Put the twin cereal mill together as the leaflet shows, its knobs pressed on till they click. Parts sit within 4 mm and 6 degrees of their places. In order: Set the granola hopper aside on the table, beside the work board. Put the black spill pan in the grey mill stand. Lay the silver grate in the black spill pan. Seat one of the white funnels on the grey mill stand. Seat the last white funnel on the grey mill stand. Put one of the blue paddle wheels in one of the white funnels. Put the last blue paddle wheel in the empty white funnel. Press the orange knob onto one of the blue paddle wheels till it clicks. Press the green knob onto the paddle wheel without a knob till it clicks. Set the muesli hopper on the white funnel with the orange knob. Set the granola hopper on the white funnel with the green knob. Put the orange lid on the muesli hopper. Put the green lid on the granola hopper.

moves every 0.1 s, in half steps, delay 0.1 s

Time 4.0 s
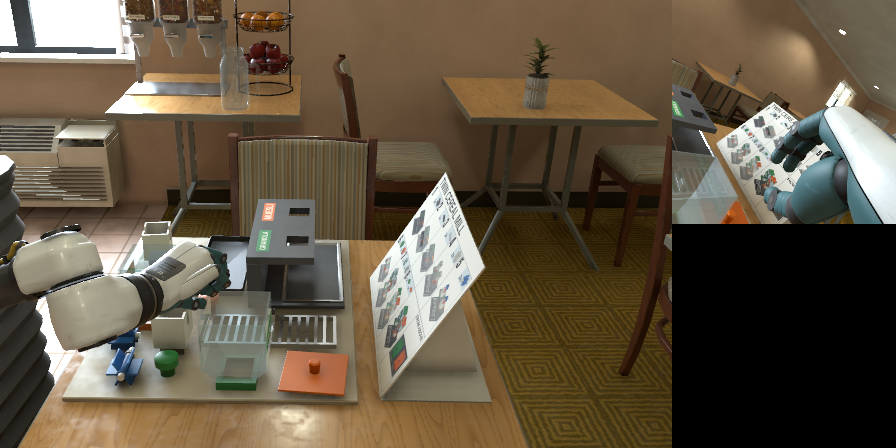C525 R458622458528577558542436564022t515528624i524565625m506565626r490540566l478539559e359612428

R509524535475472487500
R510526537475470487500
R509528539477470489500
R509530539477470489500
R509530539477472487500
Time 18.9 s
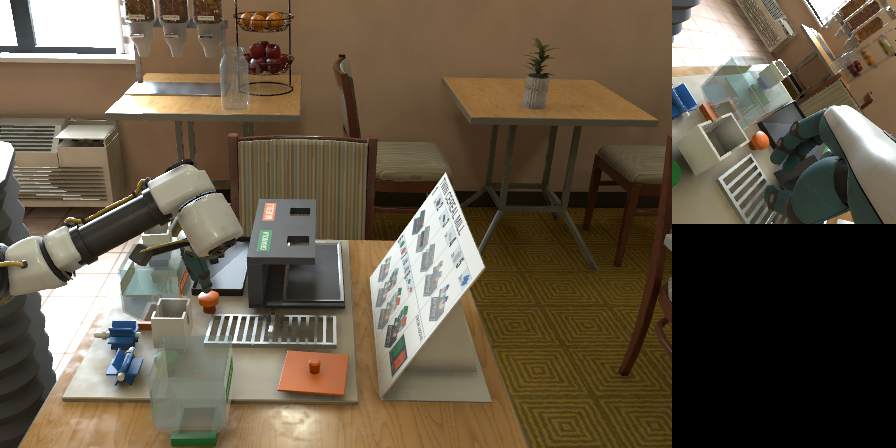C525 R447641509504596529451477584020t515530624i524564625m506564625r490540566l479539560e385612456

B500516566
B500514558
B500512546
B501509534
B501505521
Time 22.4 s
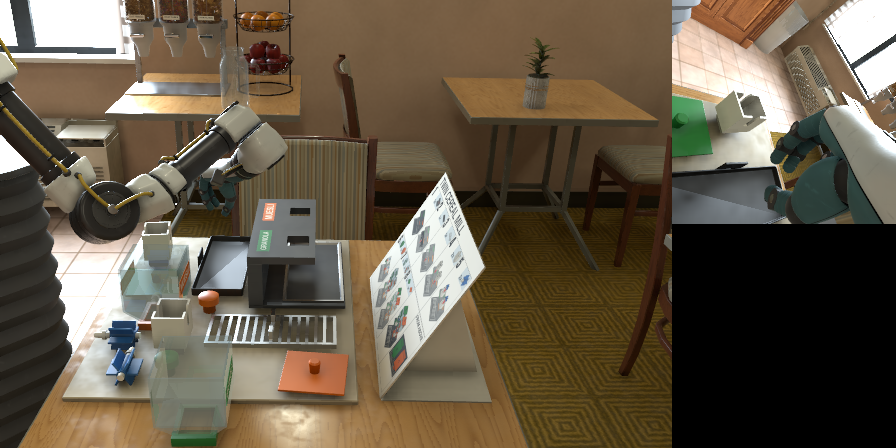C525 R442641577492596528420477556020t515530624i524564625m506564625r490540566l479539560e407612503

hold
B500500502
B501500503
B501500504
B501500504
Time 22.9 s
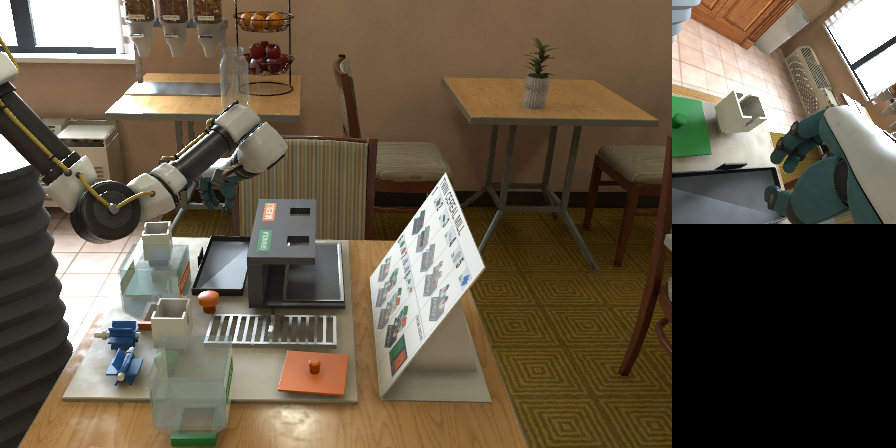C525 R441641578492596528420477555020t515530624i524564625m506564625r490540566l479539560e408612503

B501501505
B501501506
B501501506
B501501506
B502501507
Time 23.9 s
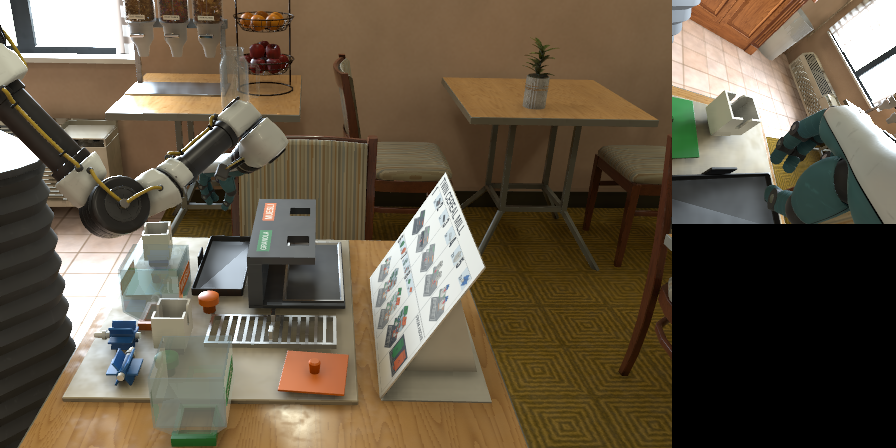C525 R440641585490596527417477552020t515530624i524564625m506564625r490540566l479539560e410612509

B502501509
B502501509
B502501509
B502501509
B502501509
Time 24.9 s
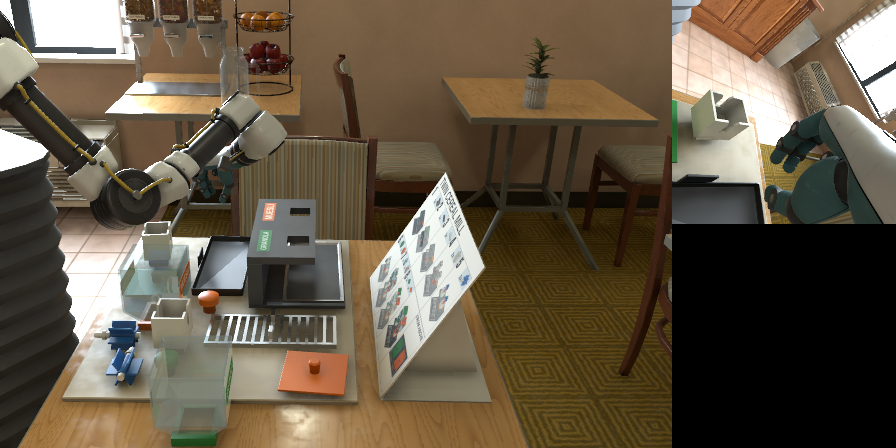C525 R437641595489596527414477546020t515530624i524564625m506564625r490540566l479539560e412612517

B502501509
B502501509
B502501508
B501501508
B501501508
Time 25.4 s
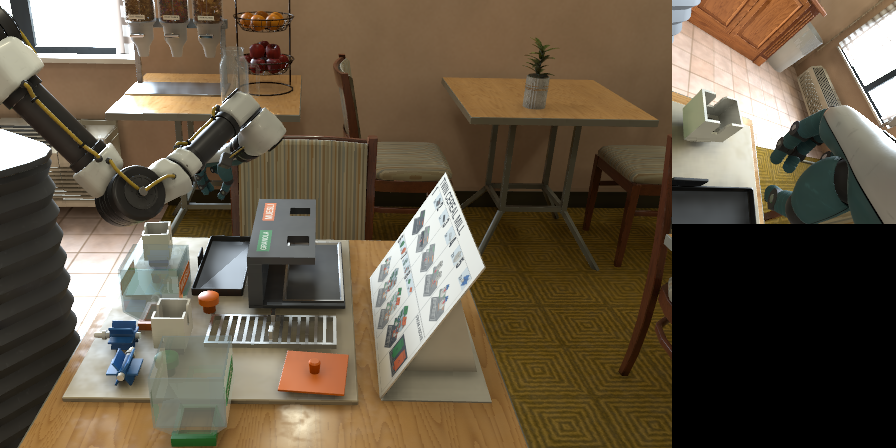C525 R435641600488596526413477543020t515530624i524564625m506564625r490540566l479539560e413612521

B501501508
B502501507
B502501506
B502501506
B501501506
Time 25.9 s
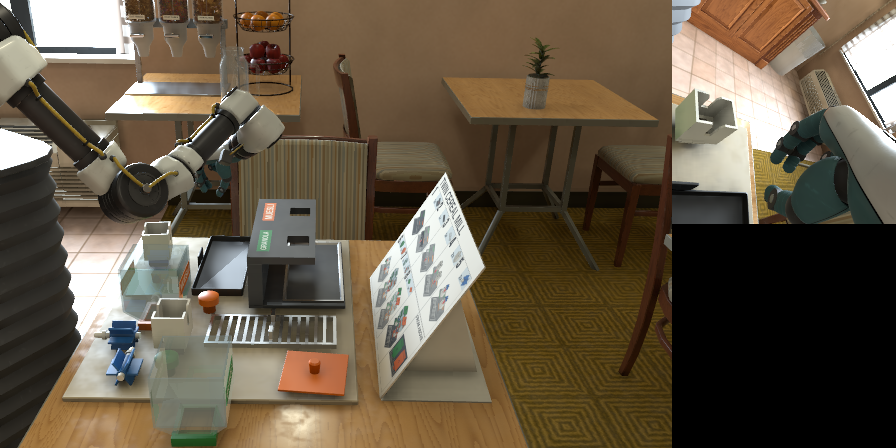C525 R434641604487596526412477541020t515530624i524564625m506564625r490540566l479539560e413612524

B501501505
B501500504
B501500504
B500500504
B500501503
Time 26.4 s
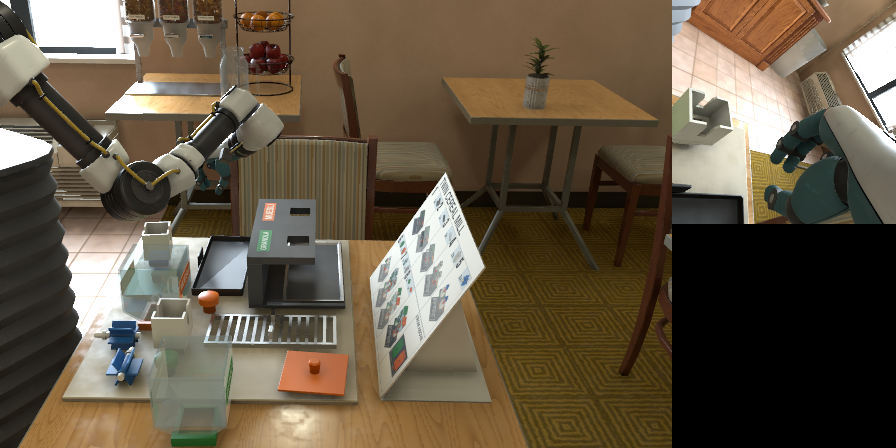C525 R433641606487596526411477540020t515530624i524564625m506564625r490540566l479539560e414612526

hold
B501500501
hold
B501500504
B503502517
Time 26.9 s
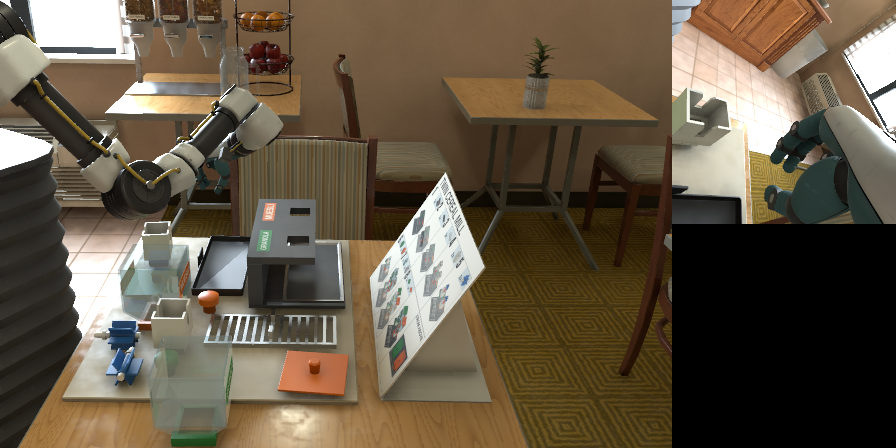C525 R433641607487596526411477539020t515530624i524564625m506564625r490540566l479539560e414612527

B507505535
B511507551
B513508560
B513508560
B511506551
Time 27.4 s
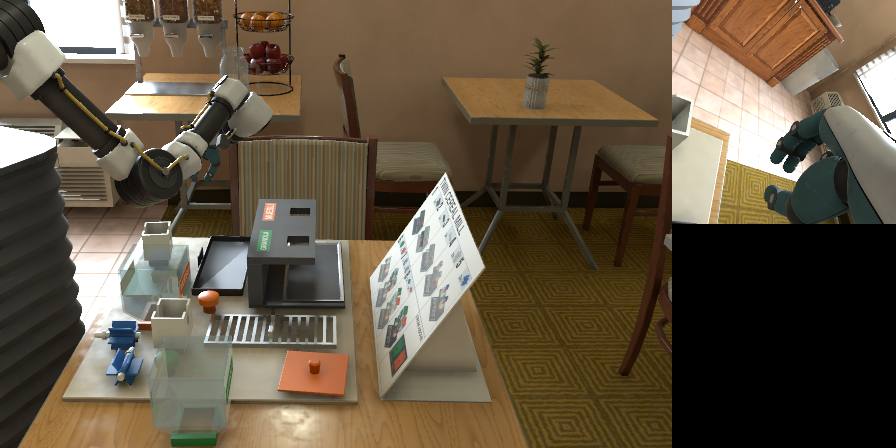C525 R420641631482596523406477523020t515530624i524564625m506564625r490540566l479539560e415612549

B508504536
B503502517
hold
hold
hold
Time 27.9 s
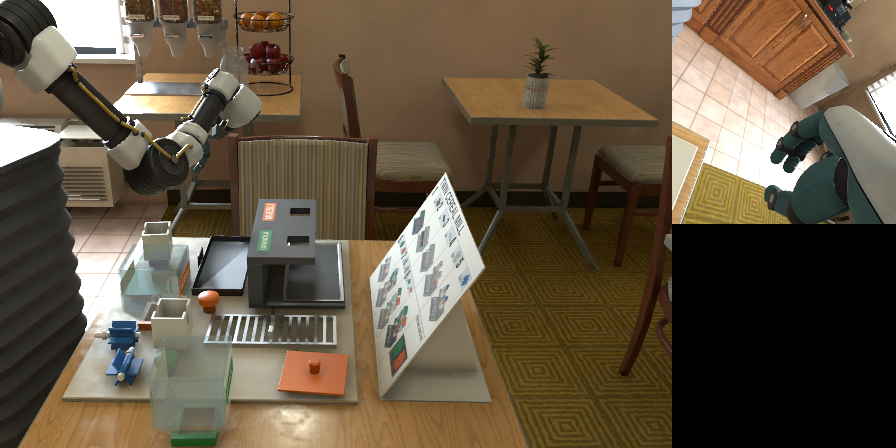C525 R414641638481596522404477517020t515530624i524564625m506564625r490540566l479539560e415612557

hold
hold
R503506482496498495500
R505516458494494487500
R511528431492490482500
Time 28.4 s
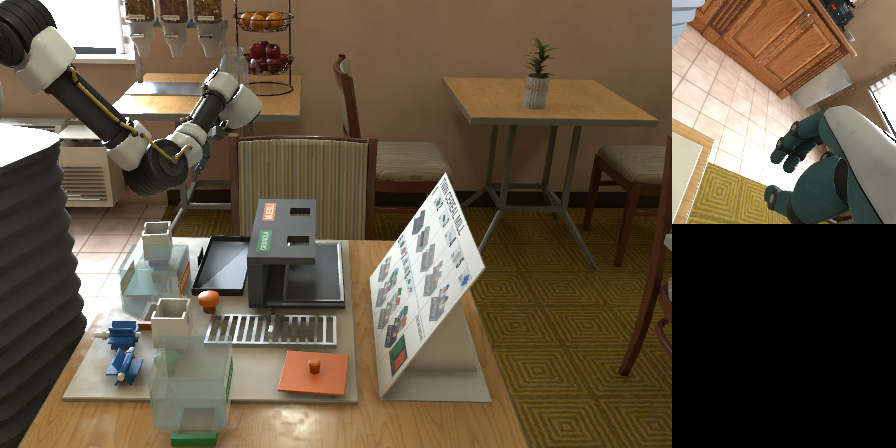C525 R415643635484597519403481516020t515530624i524564625m506564625r490540566l479539560e415612554

R513534418488488477500
R515538411487486475500
R514540413487486475500
R514540413486486475500
R514540413485486473500
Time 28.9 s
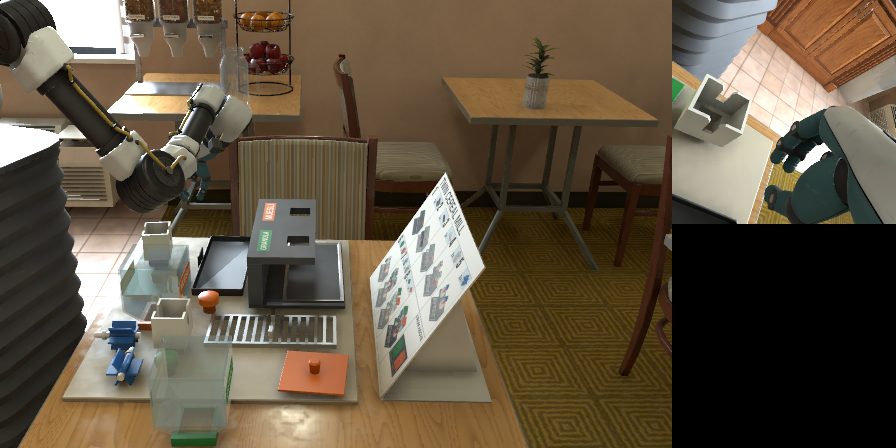C525 R420653613504600508400503505020t515530624i524564625m506564625r490540566l479539560e416613538

R513536418487486475500
R512532427489488478500
R509524444491492484500
R507518462494494489500
R503508482
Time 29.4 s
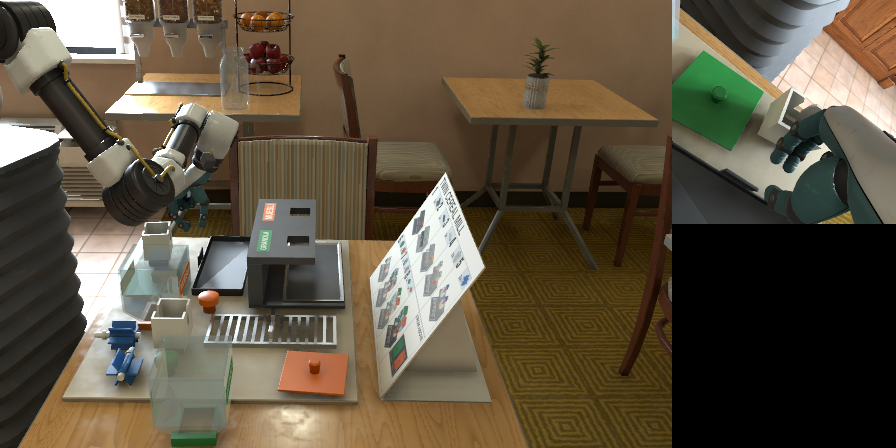C525 R424661596520598501402520495020t515530624i524564625m506564625r490540566l479539560e415612526

hold
R498498501497500499500
hold
hold
R499496503
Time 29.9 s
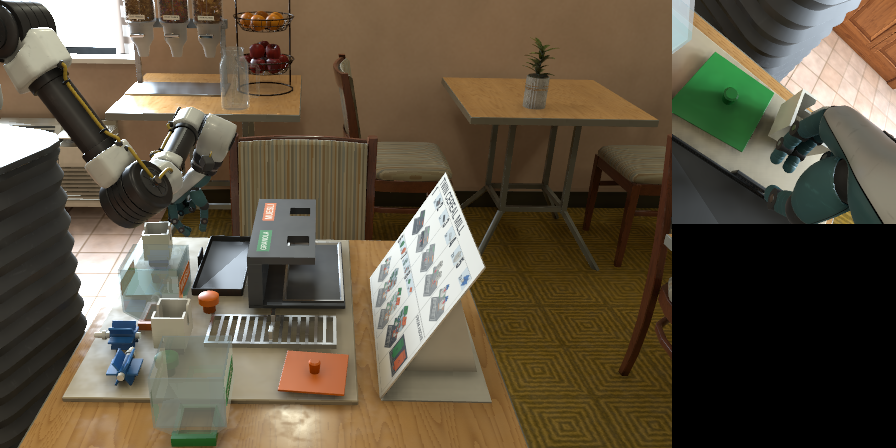C525 R424662595521598500402521494020t515530624i524564625m506564625r490540566l479539560e414612525

hold
R500510500
R503532495502500499500
R504552494
R505560496
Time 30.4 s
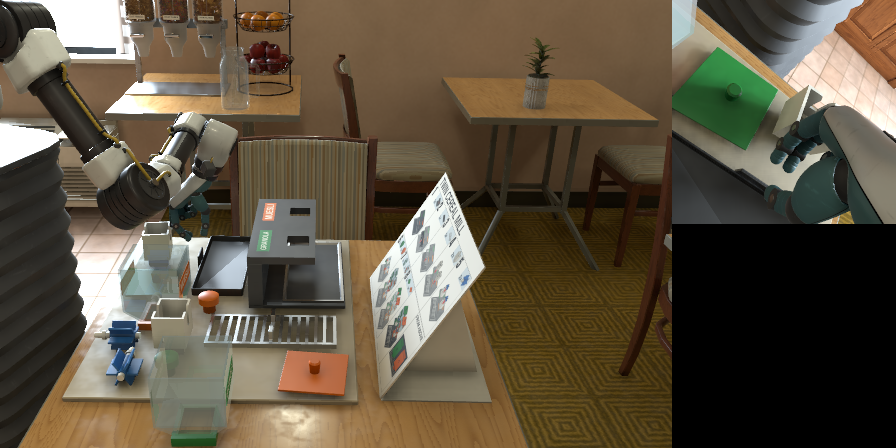C525 R425668594521598500402521495020t515530624i524564625m506564625r490540566l479539560e411614525

R504554499
R504544501
R503528501
hold
hold
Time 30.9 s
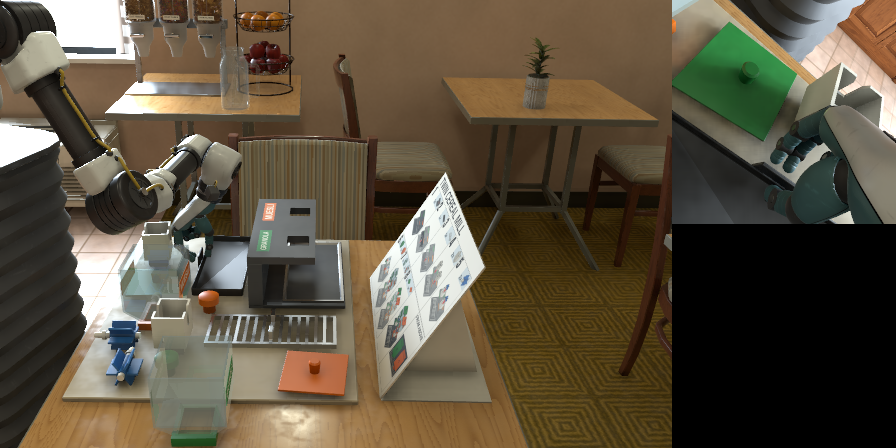C525 R426678594521598500402521494020t515530624i524564625m506564625r490540566l479539560e406618528

R497498499
Rt500505500i500496500m500496500
hold
Ri500496500m500495500
Rt500504500i500496500m500495500
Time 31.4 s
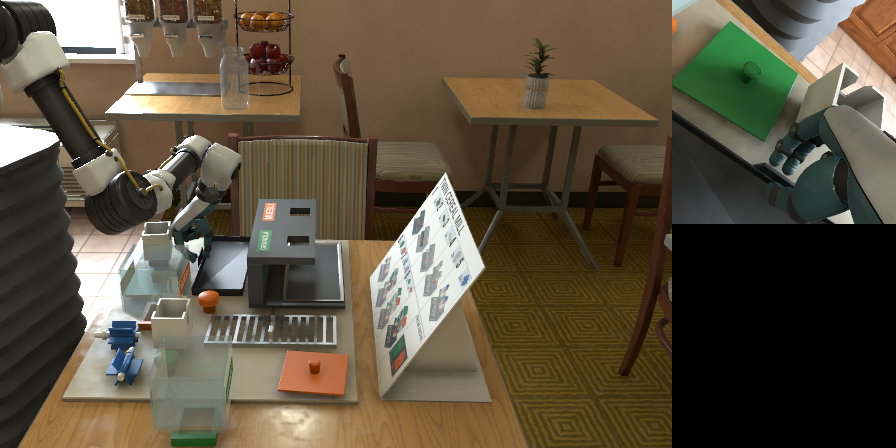C525 R426678594521598501402521495011t515534624i524561625m506560625r490540566l479539560e406618528

Ri500496500m500495500
Rt500503500i500496500m500495500
Rt500504500i500495500m500495500
Ri500495500m500495500
Rt500499500i499495500m500500499
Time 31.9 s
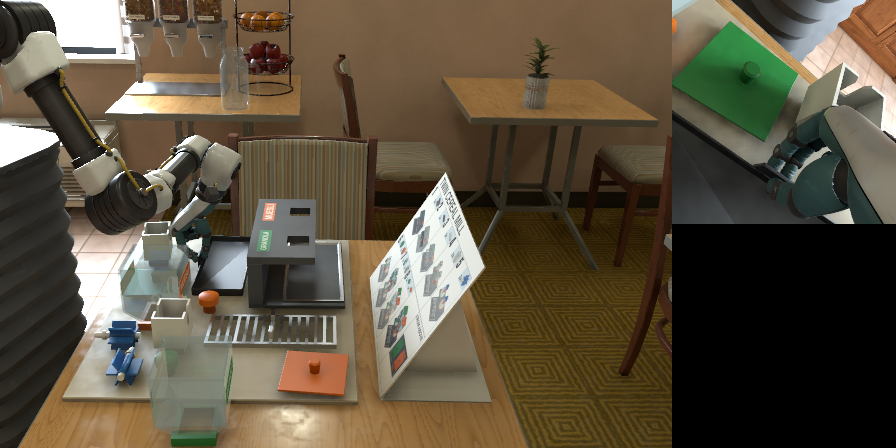C525 R426678594521598501402521494002t515537625i524555626m506554626r490540566l479539560e406618528

Rt501508497i499497499m500496498
Rt502523490i497491495m499490494r500500498l500500498
Rt504536482i496486492m499484491r500500497
Rt505537480i496484492m498483490l501500497
Rr500500497
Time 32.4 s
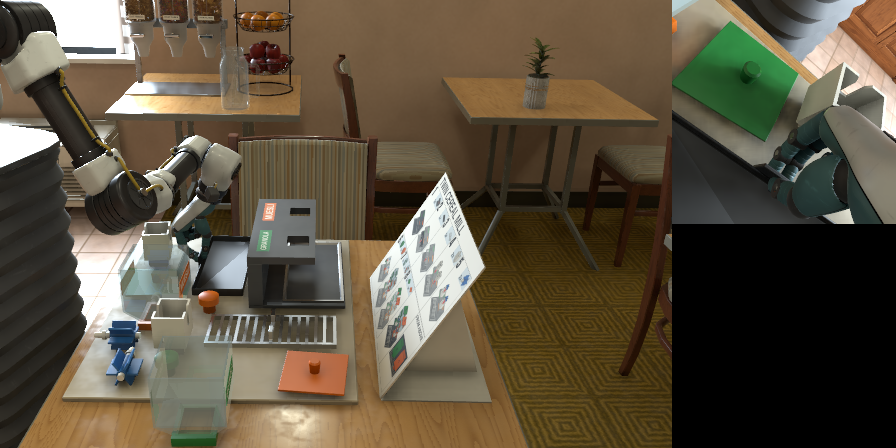C525 R426678594521598501402521494000t514539624i522553625m505553624r490540563l479539557e406618528

Rr500500497l501501498
Ri498483492l500500498
Rr500500497l500500498
hold
Rt503536480i492487494r499501497l500501498
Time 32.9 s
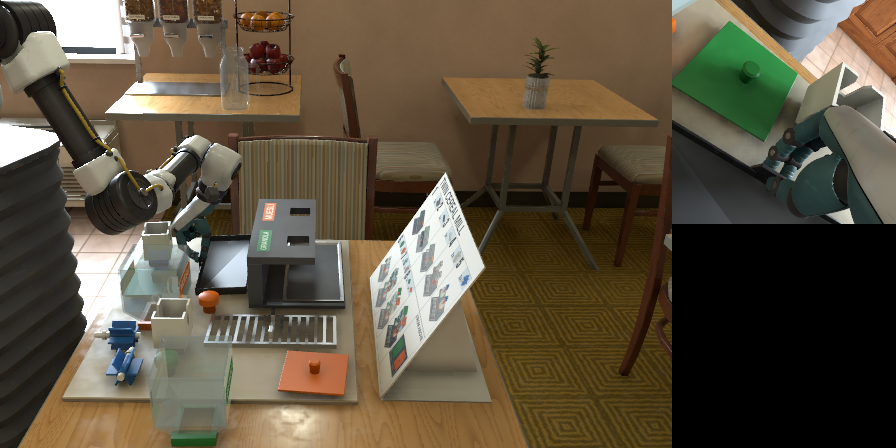C525 R426678594521598501402521495000t517538624i528551624m507552625r491540559l479540554e406618528

R499496503
hold
Ri495486493r500501498l500501498
hold
hold
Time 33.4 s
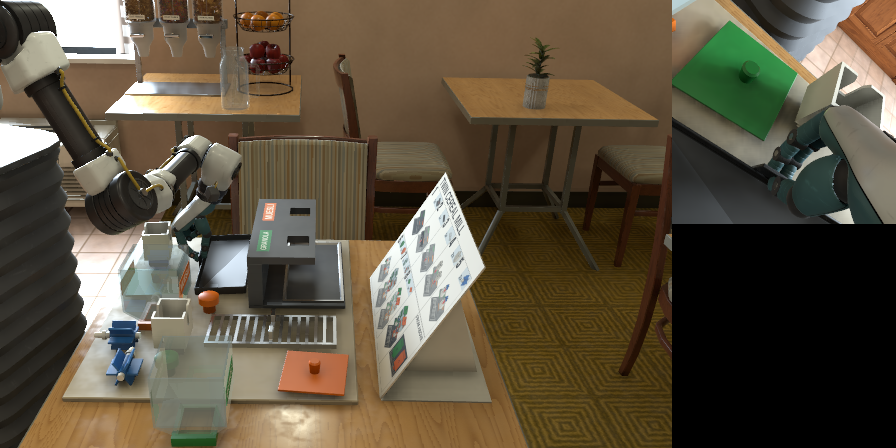C525 R426678594521598501402521494000t515539624i522553625m507553625r490541556l478541551e406618528

R498482501m497483489r500502499
R496466501
R494452500
R493448498
R494454500
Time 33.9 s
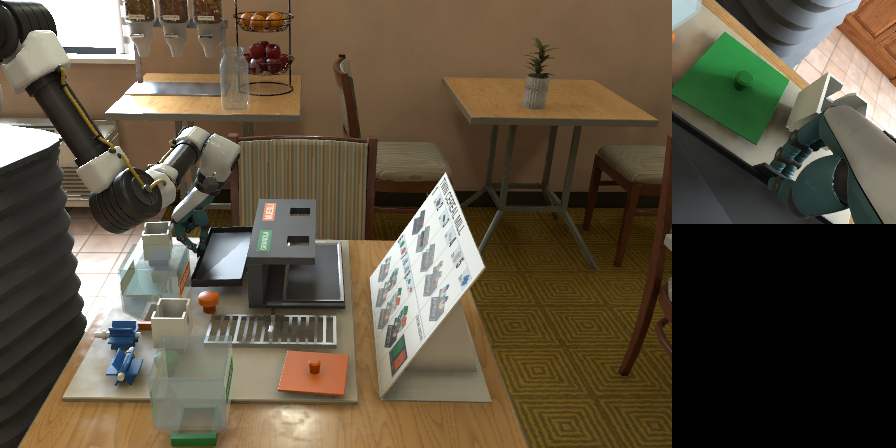C525 R425670594521598501402521494000t515539624i521553625m507552625r490543556l478541551e410615526

R496464501
R496480501
hold
hold
hold
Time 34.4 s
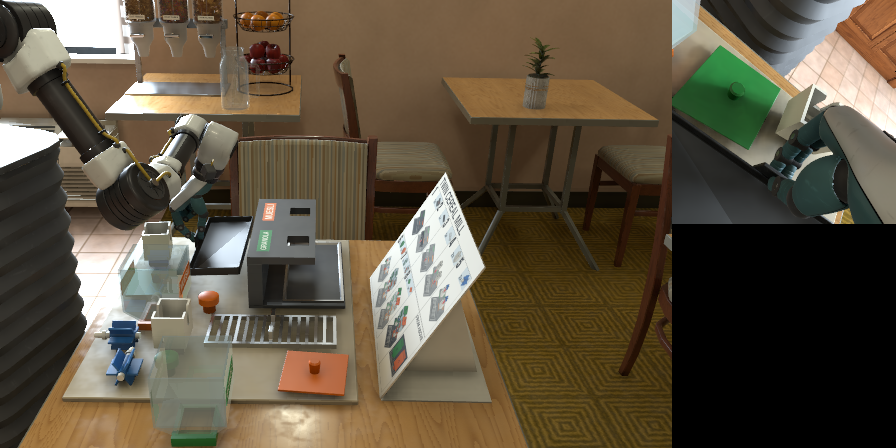C525 R425666594521598501402521495000t515539624i521553625m507552625r490543556l478541551e413613525

hold
R489470499499508496500
R479442501498518494500m497482489
R473412500495526491500
R471400501493532492500
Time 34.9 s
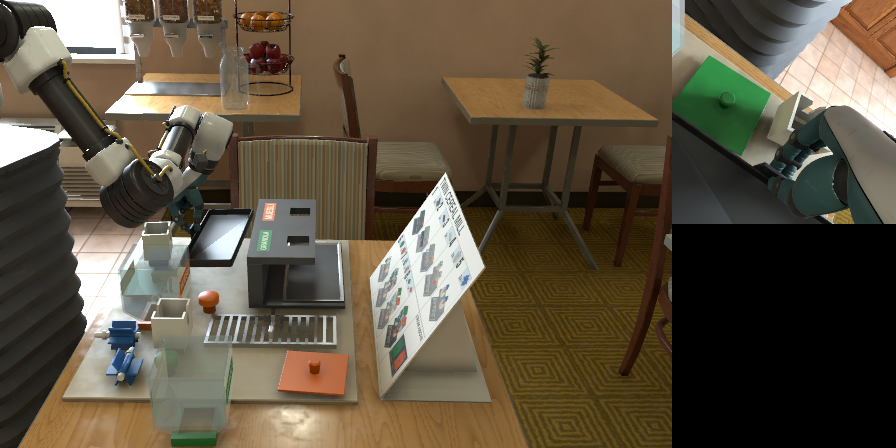C525 R422656594524597497403524505000t515539624i521553625m507552625r490543556l478541551e417609521

R481404506493538492500
R496420514496540493500
R516436522496542495500
R528448527499540496500
R538460532499540496500t503535481
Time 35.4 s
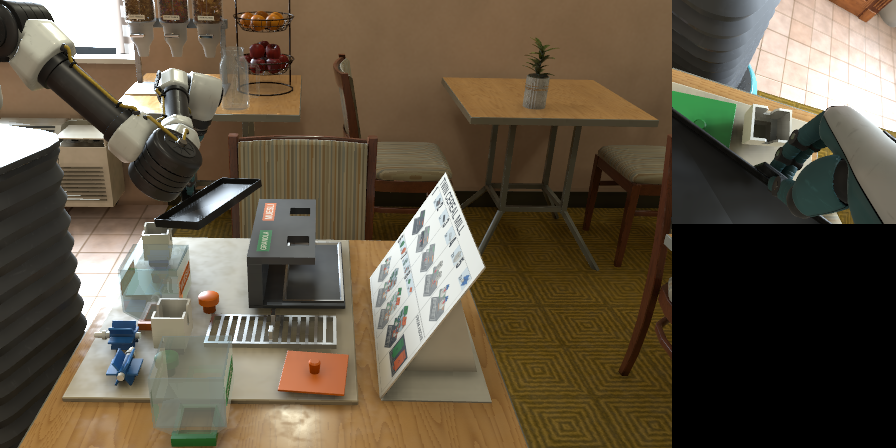C525 R422637597525595484411530536000t515539624i521553625m506552625r490543556l478541551e432594521

R542468532499540496500
R545474534499540496500
R549476534501540496500
R552480536501540497500
R554480537501540497500
